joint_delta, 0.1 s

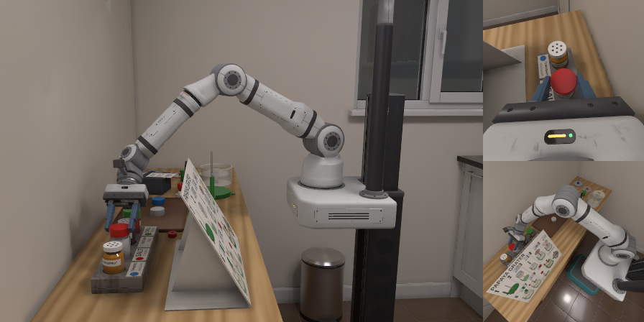R joints -19 55 79 -113 -48 -116, 675 373 118, 4 74 -67, 100 -7 -1, 51. Torso joints 588. Base. Camera 389 1484 513, -3 -98 -19, -100 3 1

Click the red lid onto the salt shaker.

R501504500503500495491 B500500500
